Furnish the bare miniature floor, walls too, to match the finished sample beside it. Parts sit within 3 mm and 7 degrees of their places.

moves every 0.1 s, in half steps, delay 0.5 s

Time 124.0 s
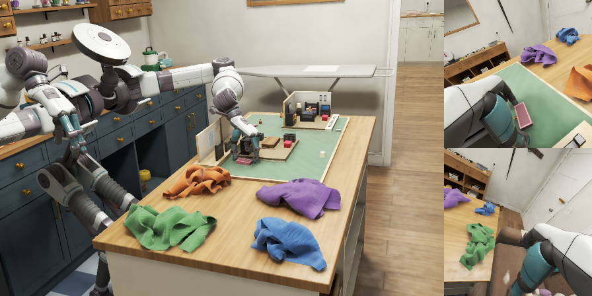C520 R384593534501600500567499426119t521486652i530630654m506630655e270600568 L512659656490598481416501553046t521489653i522400655m509446593e497595797

Li500505500
Lt500494500
Lt501485499i502510498m500500497
Lt501476498i502517496m500501496
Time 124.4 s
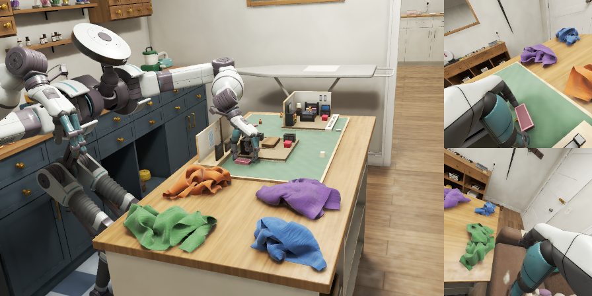C520 R384593534501600500567499426119t521486652i530630654m506630655e270600568 L512659656490598481416501553042t521489653i522405655m509446593e497595797

Lt502474498i503518496
L502494499t502473497i503519496m500500496
L503474498t502474497m500500496
L504444500499504498500i503521495m500500496e496472505
L504412503501512497500i502521495m500500496e492456511
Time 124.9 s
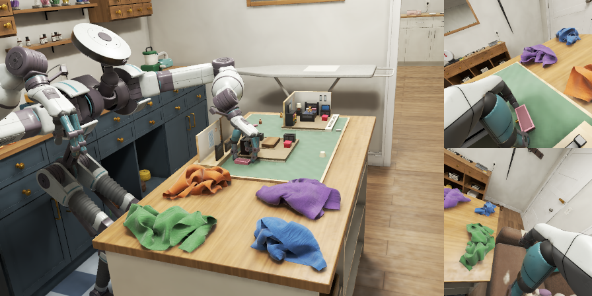C520 R384593534501600500567499426119t521486652i530630654m506630655e270600568 L512659656490598481415501553041t521489653i522410655m509446592e497595797

L504398503504528495500e491450512
L506404503508550493500m500500496e492456511
L512418505510564490500e491468509
L517432511509566488500e494484506
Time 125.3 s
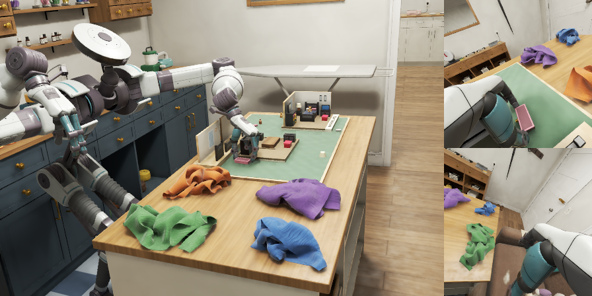C520 R385593534501600500567499426119t521486652i530630654m506630655e270600568 L512658656490598481415502553038t521486653i523410655m509446587e497594797

L523446517508562489500m500499498e497494506
L528474526506558490500e501512506
L534496529505558488500e502520508
L539524533504562486500m500498499
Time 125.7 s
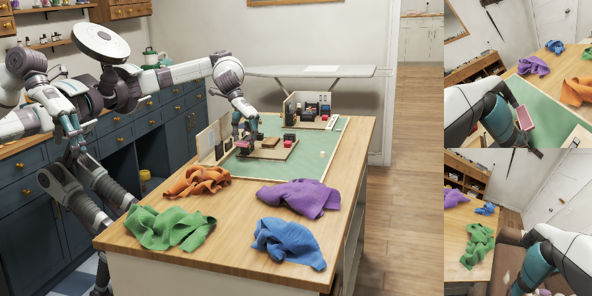C520 R384593534501600499567499426119t521486652i530630654m506630655e270599569 L513638657491599486428503570037t521486653i522410655m509446582e495585799

L539540533502562487500
L534546529500556488500
L525552525500546488500e503538498
L516552516500534491500e502530499
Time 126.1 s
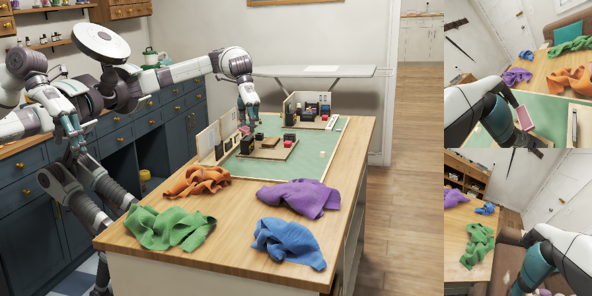C520 R384593534501600500567499426119t521486652i530630654m506630655e270599569 L517627660496600496466503594038t521486653i522410655m509446579e494583801

L509542509500520496500e503522494
L504532503e503516496
L502514499500502500500
L500506500
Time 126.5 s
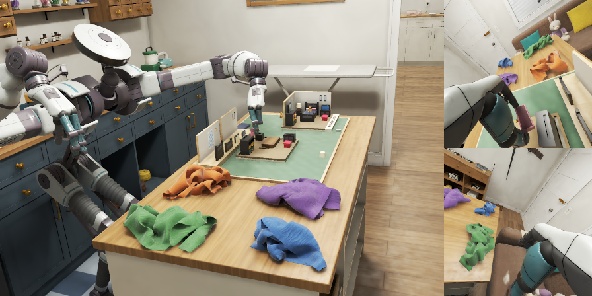C520 R385593534501600500567499426119t521486652i530630654m506630655e271600568 L526634667504600497509502600039t521486653i522410655m509444578e495593802

hold
hold
hold
L500502496503504498500
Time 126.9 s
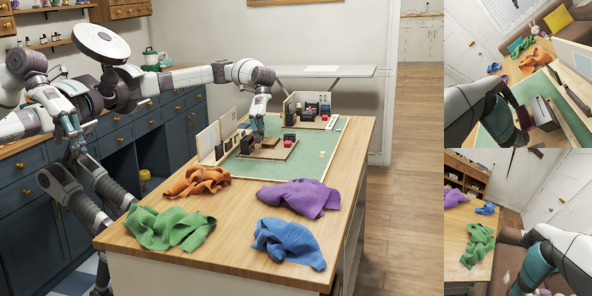C520 R385593534501600500567499426119t521486652i530630654m506630655e270599568 L528643669508600496526502597039t521486653i522410655m509444578e495598801

L498502492
L493500495502504499500
L488500502
L488500507
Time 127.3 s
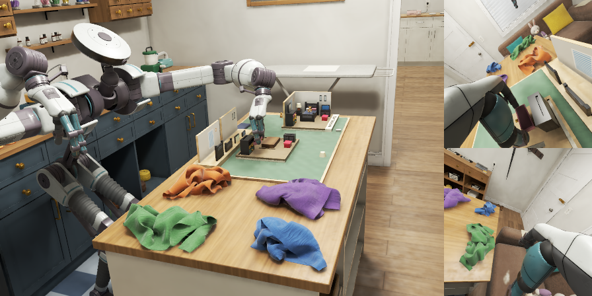C520 R385593534501600500567499426119t521486652i530630654m506630655e270599568 L528644669508600496526502597039t521486653i522410655m509444578e495598801

L490500506
L495498503502500503500
L497498499503500510500
L503502498506500524500
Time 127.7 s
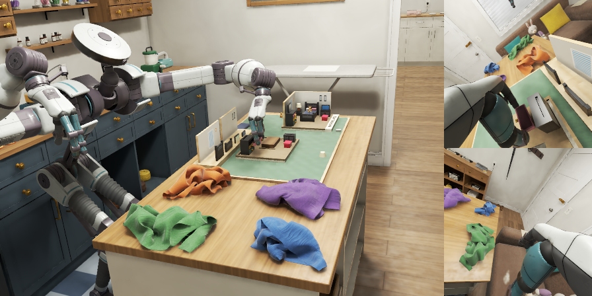C520 R385593534501600500567499426119t521486652i530630654m506630655e270599568 L527644669508600497529500596039t521486653i522410655m509444578e496598800

L506508499510500535500e512508459
L505508502509500529500
L502504503506502515500
L497502504503506505500
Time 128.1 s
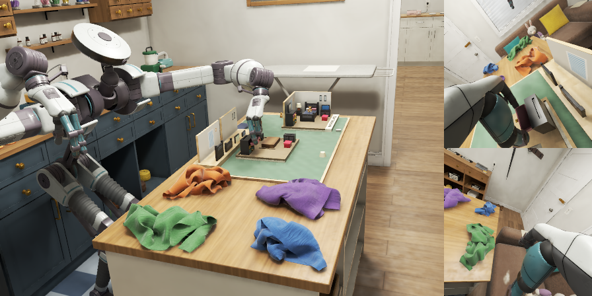C520 R385593534501600500567499426119t521486652i530630654m506630655e270599568 L525644670507600498529500596039t521486653i522410655m509444578e496598801

L496500500502510503500
L495500498502512503500
L495502498501512502500
L497502499501508502500
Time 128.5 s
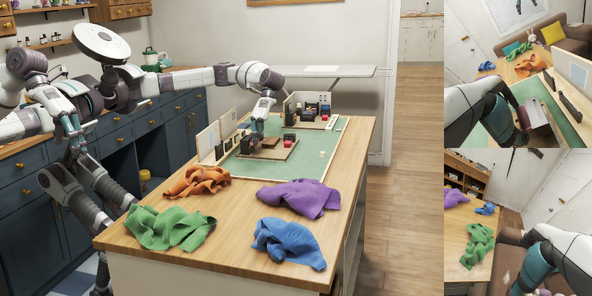C520 R385593534501600500567499426119t521486652i530630654m506630655e270599568 L526645670487599503529500596039t521486653i522410655m509444578e497599795

hold
L500498500
hold
hold
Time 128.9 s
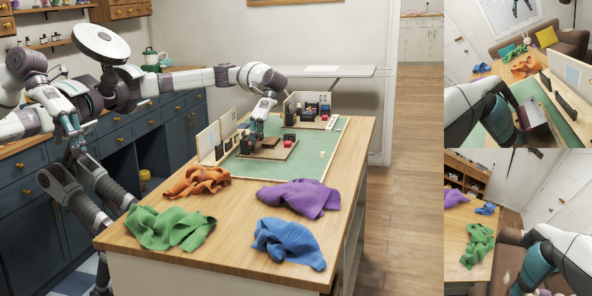C520 R385593534501600500567499426119t521486652i530630654m506630655e270599568 L524645670485599506536500593039t521486653i522410655m509444578e498600792

L496500500500502500500
L492500502501504502500
L490502503502504503500
L492502502502504503500
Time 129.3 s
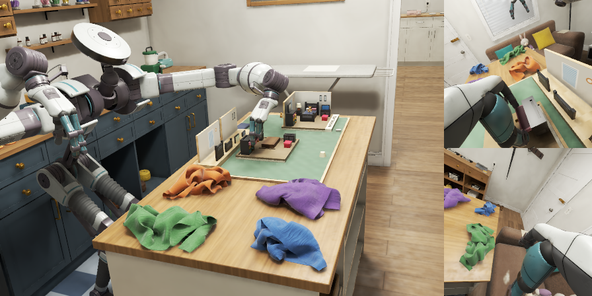C520 R385593534501600500567499426119t521486652i530630654m506630655e270599568 L524645670485599506538500593039t521486653i522410655m509444578e498601791

L496502500
hold
hold
Lt502482498i502516497
Lt501494500i501505499
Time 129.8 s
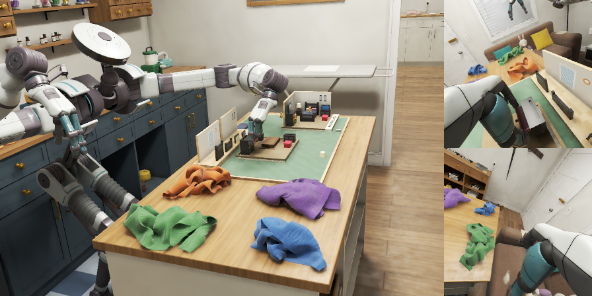C520 R385593534501600500567499426119t521486652i530630654m506630655e270599568 L523645671484598507540500592039t521486653i522410655m509444578e499601790

Lt500501500i500499500
hold
Lt500501500
Lt500501500i500499500
Lt500503500i500498500
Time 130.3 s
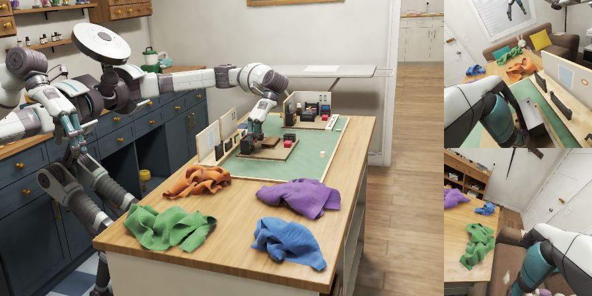C520 R385593534501600500567499426119t521486652i530630654m506630655e270599568 L522645671483598508541500591039t521486653i522410655m509444578e499601790

Lt500506500i500491500m500501504
Lt500505500i500489500m500502509
Lt500501500m500502509
L500500500498500501500t500498500i500496500m500501509
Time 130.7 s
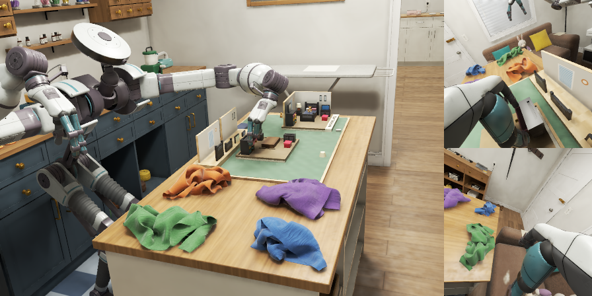C520 R385593534501600500567499426119t521486652i530630654m506630655e270599568 L522645671483598508541500591042t521488653i522408655m509444578e499601790

L508500498497498504500t500496500m500500506
L519500497498496505500t500496500
L528500496e503496485
L533502502t500498500m500500501
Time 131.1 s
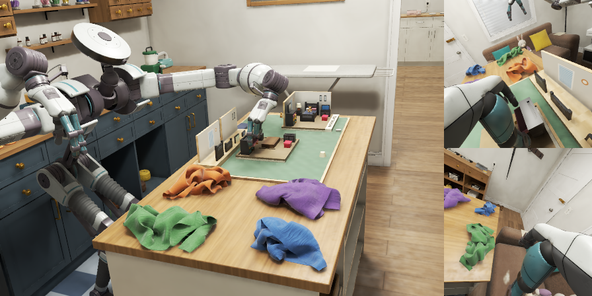C520 R385593534501600500567499426119t521486652i530630654m506630655e270599568 L522645671483598508541500591050t521493653i522400655m509445582e499601790

L538506523
L538514540
L532510549
L517504543e493498529
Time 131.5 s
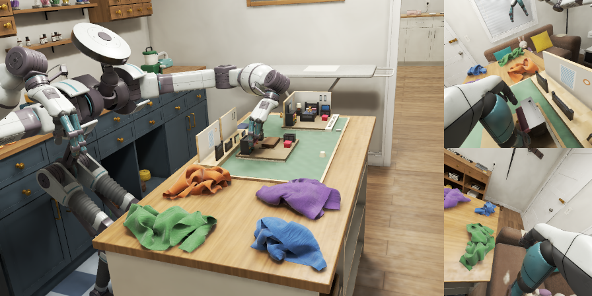C520 R384593534501600500567499426119t521486652i530630654m506630655e270599568 L524645670481598506539502592048t521490653i522396655m509446592e499602789

L498498529e494492526
L483496514
L474496510
L470500512
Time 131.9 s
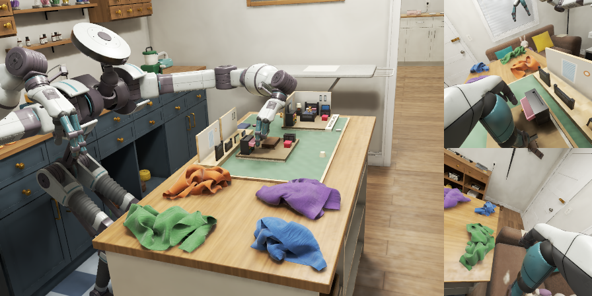C520 R384593534501600500567499426119t521486652i530630654m506630655e270599568 L531647674480598506539502592047t521488653i522396655m509446592e499603789

L478502510
hold
L505498497
L512496493
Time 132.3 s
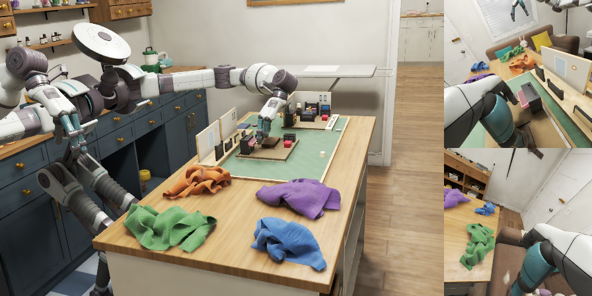C520 R385593534501600500567499426119t521486652i530630654m506630655e270599568 L532647681481598506539502592047t521488653i521396655m509446592e498602794

L510496494
L505498497
hold
hold
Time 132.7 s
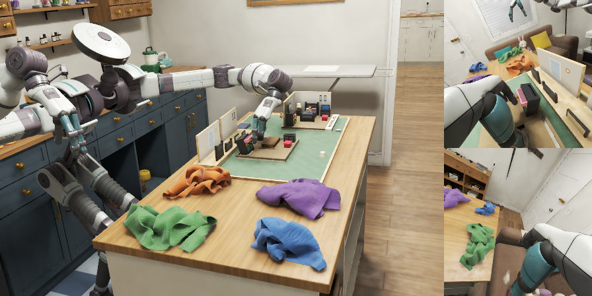C520 R384593534501600500567499426119t521486652i530630654m506630655e270599568 L528647683481598506539502592047t521488653i522396655m509446592e497603798

L506490499
L510482497
L510474494
L507474496e502482492
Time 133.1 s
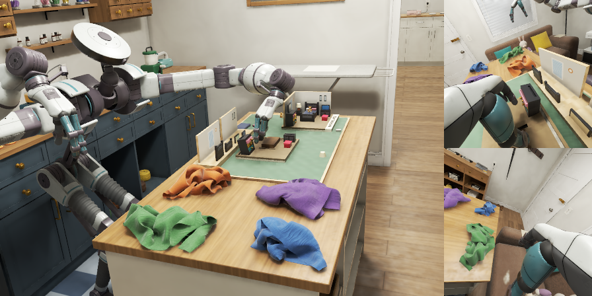C520 R385593534501600500567499426119t521486652i530630654m506630655e270599568 L530646681480598507539502592047t521488653i522396655m509446592e497603796

L503482498
hold
hold
L500500500
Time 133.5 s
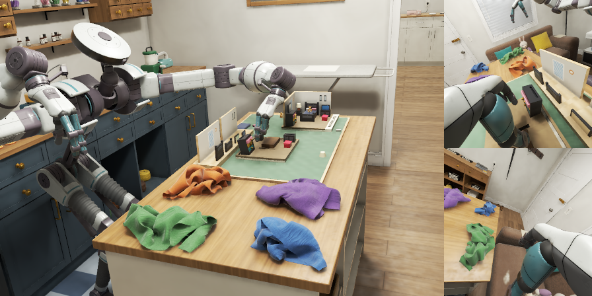C520 R385593534501600500567499426119t521486652i530630654m506630655e270599568 L531644681480598506539502592047t521488653i522396655m509446592e497602795

hold
Lt500502501i501496501m499500506
Lt500510501i504488501m498496525
Lt500519500i507484501m498469551
Lt501519499i510480499m501441553
Lt500516498i506486498m502431535
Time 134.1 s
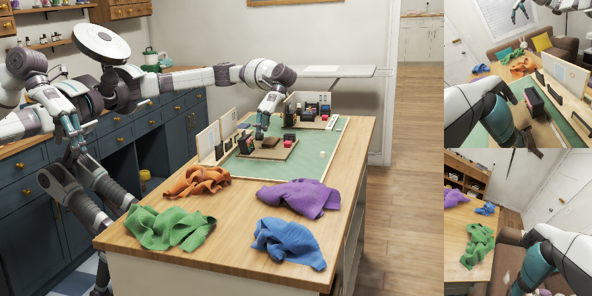C520 R385593534501600500567499426119t521486652i530630654m506630655e270599568 L532641681480598507539502592047t521488653i522396655m509446592e498600794

Li505492498m502459513
Lm501476501
hold
L500498500500498500500t500499501i501504501m500500499
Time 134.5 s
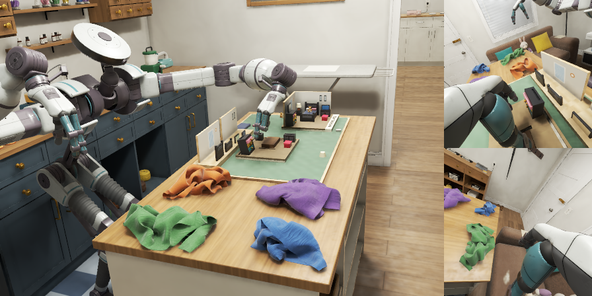C520 R385593534501600500567499426119t521486652i530630654m506630655e270599568 L532640681480598507539502592075t521502654i527381656m507432633e498600794

L496494500497490499500t500495501i500508501m500508499
L488490500496480497500t500492502i500510501m500511500
L481490499495466498500t500489501i500511500m500510500
L477490499492456498500t500489501i500510500m500510500
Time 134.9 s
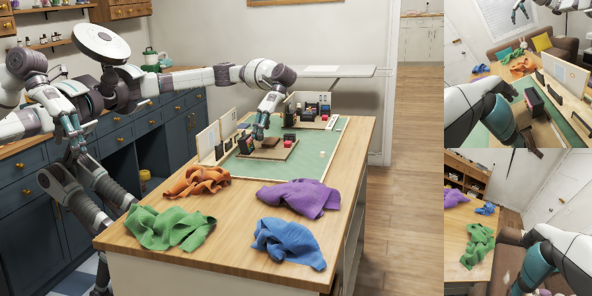C520 R385593534501600500567499426119t521486652i530630654m506630655e270599568 L532640681480598507539502592119t521513652i533371654m509374656e498600794

L475494500491448496500i500510500m500511500e470488581
L475494500492444493500i500510500m500511500e468480578
L474494498491442491500t500498498i500511500m500511500e466476574
L473496497491440491500t500495499i500504500m500505500
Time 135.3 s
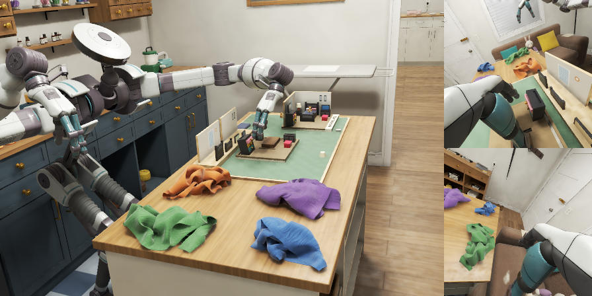C520 R385593534501600500567499426119t521486652i530630654m506630655e270599568 L530639680481598503529503596107t521508653i533380655m509381655e497599798

L474496498492442490500t500492500i500504500m500504500
L476496497494444490500t500490500i500502500
L475496496494446490500t500499500i500501500e488500520
L474496494497444490500e498510505
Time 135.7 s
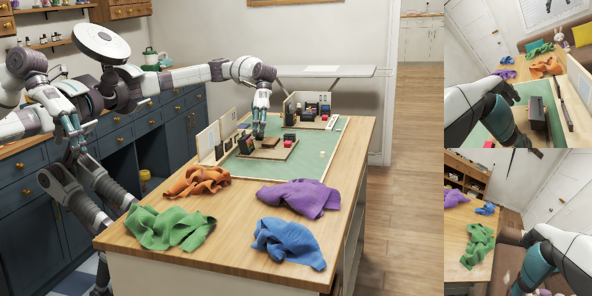C520 R385593534501600500567499426119t521486652i530630654m506630655e270599568 L526638680485599491492507599084t521498654i533393655m509394655e491597812

L474496494499442489500t500500499i500501500e508506489
L475490491499442487500t500496500e517492468
L473496492500446488500t500495500e522488458
L475494491501450490500i500501500m500501500e526482444
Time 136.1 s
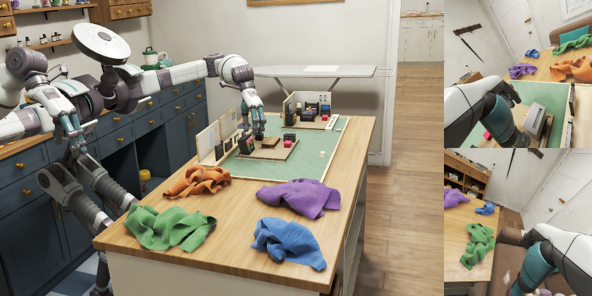C520 R384593534501600500567499426119t521486652i530630654m506630655e270599568 L521637679497598483453514587070t521489654i533399655m509399655e486592823

L477500492502460492500t501490500i500505500m500505499
L483502494503472494500t500498500i500501500m500500499
L489508497504484495500t500499500i500499500m500499500
hold
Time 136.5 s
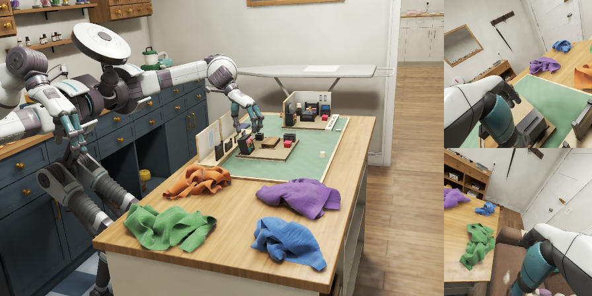C520 R385593534501600500567499426119t521486652i530630654m506630655e270599568 L516636678511598483423520561069t521489653i533399655m509400655e487593821

L500500500502498499500
hold
L500500500
L499512498502500499500
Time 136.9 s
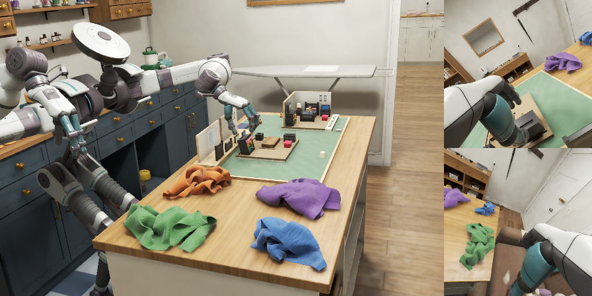C520 R385593534501600500567499426119t521486652i530630654m506630655e270599569 L512636676520597487411524539060t522482653i533402655m509402654e491591811

L499530498504498495500
L503544496504498495500
L507550496e505514488
L508540498e503512496
L506522499
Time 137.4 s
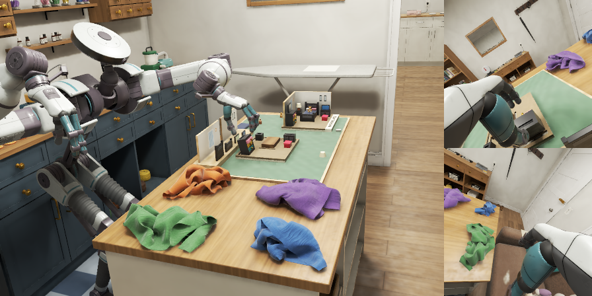C520 R385593534501600500567499426119t521486652i530630654m506630655e270599569 L512636676521597488411524538064t521484653i533400655m509400654e492590809

L503512501
L502506499
hold
hold
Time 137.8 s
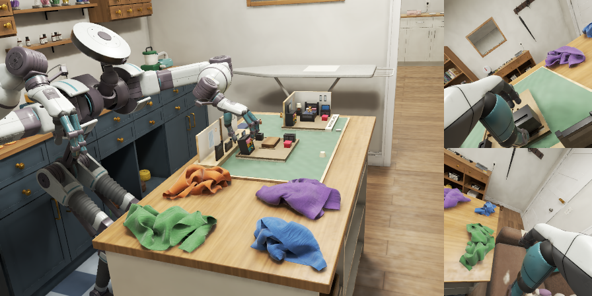C520 R385593534501600500567499426119t521486652i530630654m506630655e270599569 L512644676524597491411525538064t521484653i533400655m509400654e493593807

hold
Lt500498500i500502500m500502500
Lt500495500i500505500m500505500
hold
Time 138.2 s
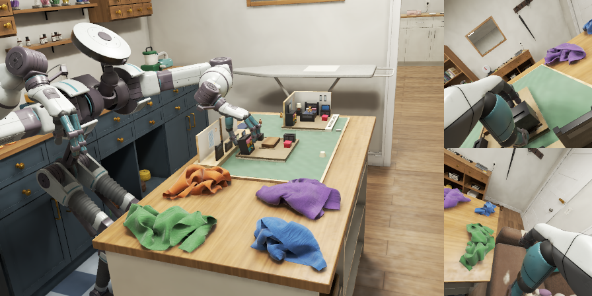C520 R385593534501600500567499426119t521486652i530630654m506630655e270599568 L513647676524597490411526538064t521484653i533400655m509400654e493595807

Lt500496500i500505500m500505500
Lt500496500i500506500m500505500
Lt500496500i500506500m500505500
Lt500496500i500506500m500505500
Lt500496500i500506500m500505500
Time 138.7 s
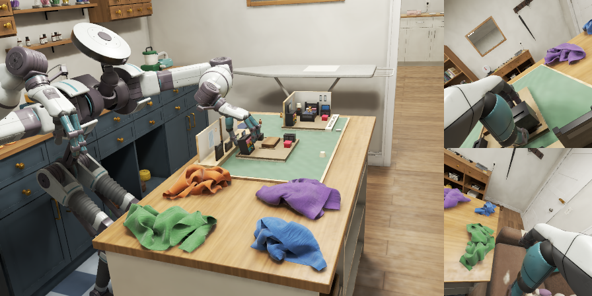C520 R385593534501600500567499426119t521486652i530630654m506630655e270599568 L513647676524597490411525538058t522481653i533403655m509403654e494595807

Lt500496500i500506500m500505500
Lt500496500i500506500m500505500
Lt500495500i500506500m500505500
Lt499495500i500506500m500505500
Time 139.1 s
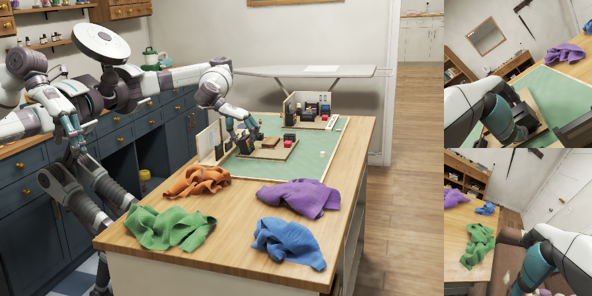C520 R385593534501600500567499426119t521486652i530630654m506630655e270599568 L513647676524597490411525538047t522477653i533410655m509409654e494595807

Lt499500500i500501500m500505500
Lt500498499i500503499m500501500
Lt501488497i499507498m500504498
Lt502479495i499511497m500507497
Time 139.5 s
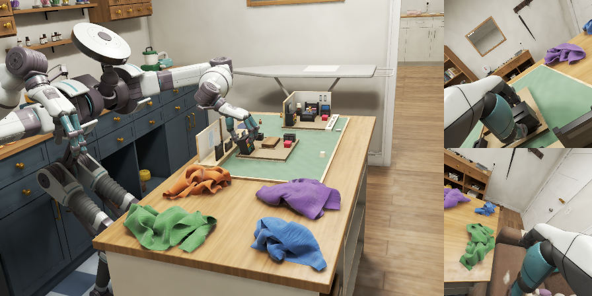C520 R385593534501600500567499426119t521486652i530630654m506630655e270599568 L513647676524597490411525538036t522472653i533417655m509415654e494595807

L500496500t502474493i498513496m499510496
L501480502503498501500
L501468502505498502500t502476494i498513496m499510496
L500466496512498505500
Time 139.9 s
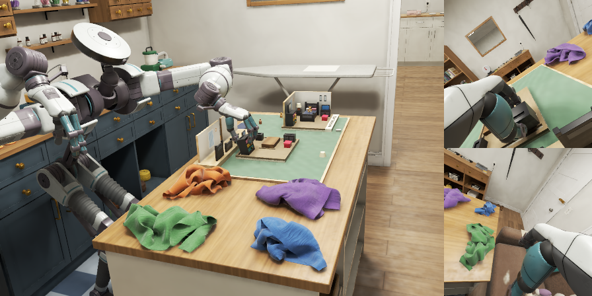C520 R385593534501600500567499426119t521486652i530630654m506630655e270599568 L513647675524597490411526538033t521472653i534419655m509418655e494595807

L500476491517500506500
L502492492514500504500
L503504496
L501506502503500501500
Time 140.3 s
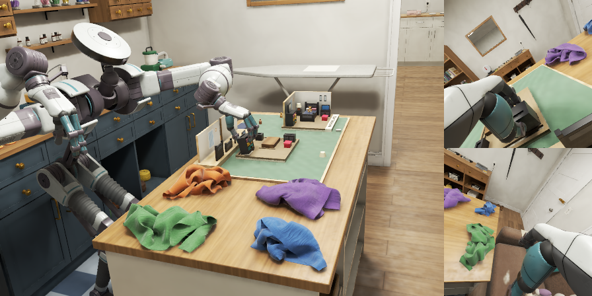C520 R385593534501600500567499426119t521486652i530630654m506630655e270599568 L513645676523597492411525537029t521469653i533419655m508419654e494594806

Le500496500
L500500500
hold
hold
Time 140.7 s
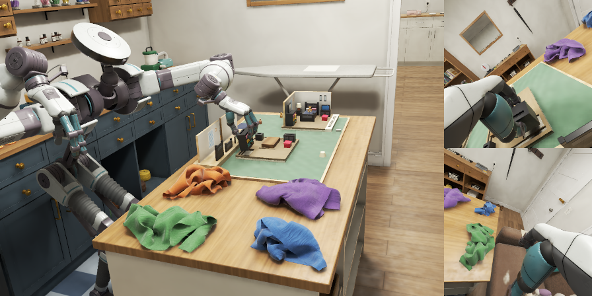C520 R385593534501600500567499426119t521486652i530630654m506630655e270599568 L513641675520598501410519539029t521469653i533419655m508419654e495590801

hold
L497500499496498493500
L494500497493498488500
L495508496494500490500
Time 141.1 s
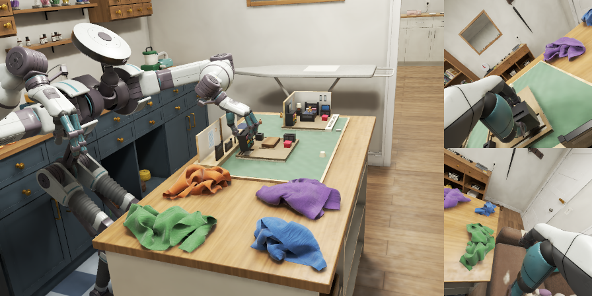C520 R385593534501600500567499426119t521486652i530630654m506630655e270599568 L513642675520598501410518539029t521469653i533419655m508419654e495590801

L498516497e501506497
L500518500e500502500
L500514500
hold
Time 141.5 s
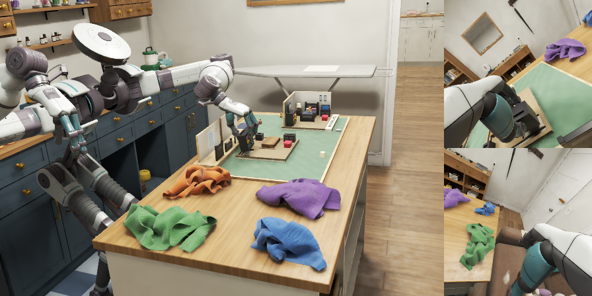C520 R385593534501600500567499426119t521486652i530630654m506630655e270599568 L513642675523597500410521538029t521469653i533419655m508419654e495590801

L497504499
L494500497
L492500498501498502500
L499502498500498509500
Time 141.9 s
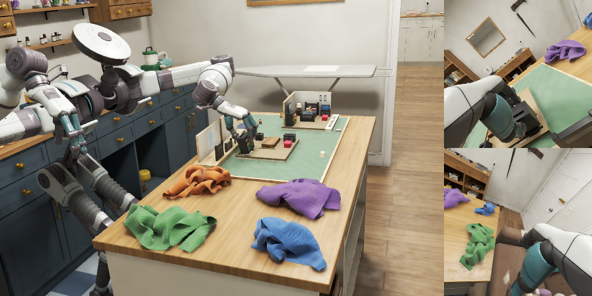C520 R385593534501600500567499426119t521486652i530630654m506630655e270599568 L513645674526596498411525538029t521469653i533419655m508419654e495591800

L508506498500500516500
L513508499498500522500
L514508501498500522500
L514510501500500521500
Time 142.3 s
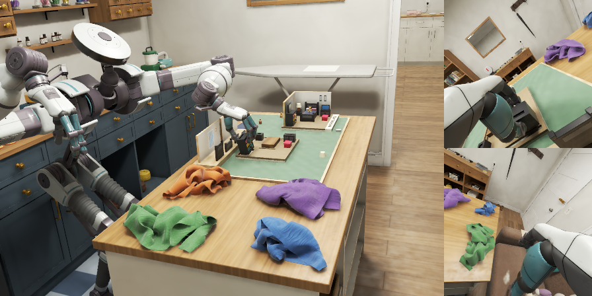C520 R385593534501600500567499426119t521486652i530630654m506630655e270599568 L512646674526596498411525538029t521469653i533419655m508419654e496592800

L513508502498500517500
L507504501499500510500
hold
hold
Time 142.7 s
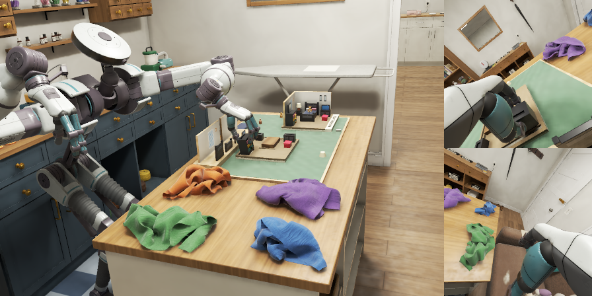C520 R385593534501600500567499426119t521486652i530630654m506630655e270599568 L514647674515599498408515537029t521469653i533419655m508419654e495592801

L500500500500500500500
Lt503483496i499510497m500508497
Lt501494499i500504499m500503499
Lt500501500i500499500m500499500
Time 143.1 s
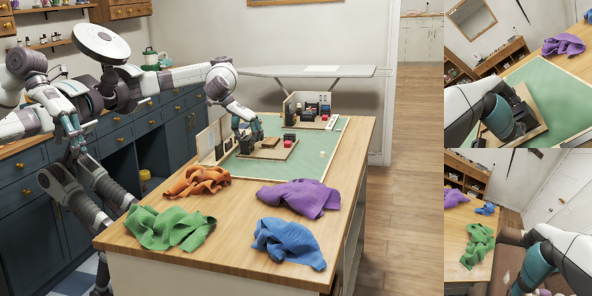C520 R385593534501600500567499426119t521486652i530630654m506630655e270599568 L515648674505600498407506537029t521469653i533419655m508419654e495594802

hold
Li500499500m500499500
Lt500501500i500499500m500499500
Lt500503500i500497500m500497500
Lt500506500i500491500m500493500
Lt500509500i500489500m500490500
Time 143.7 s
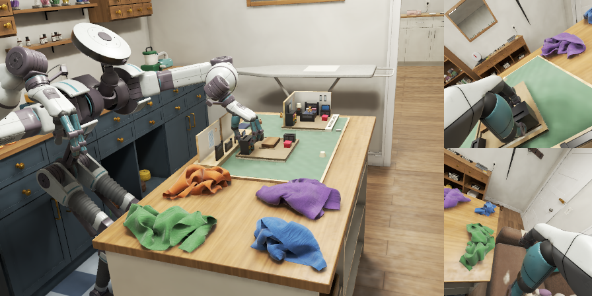C520 R385593534501600500567499426119t521486652i530630654m506630655e270599568 L515648674505600498407506537032t521471653i534418655m509417654e495593802

Li500490500m500491500
Lt500503500i500495500
hold
hold
hold
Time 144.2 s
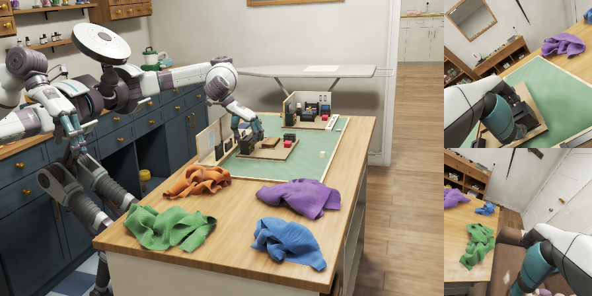C520 R385593534501600500567499426119t521486652i530630654m506630655e270599568 L515648674505600498407506537042t521475653i534412655m509412654e495593802

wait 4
L500496500
L500486500e499486498
L500474500
L499462498
L500456500
L500468500
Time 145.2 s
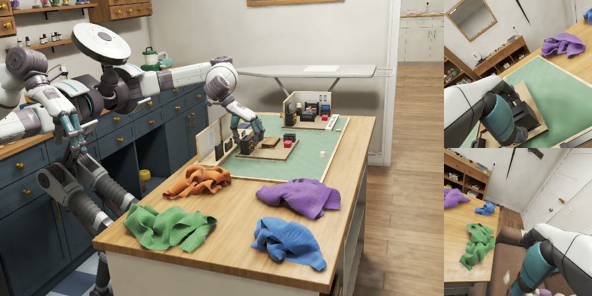C520 R385593534501600500567499426119t521486652i530630654m506630655e270599568 L515648674505600498407506537054t521479653i534405655m509405654e495593802

hold
hold
hold
hold
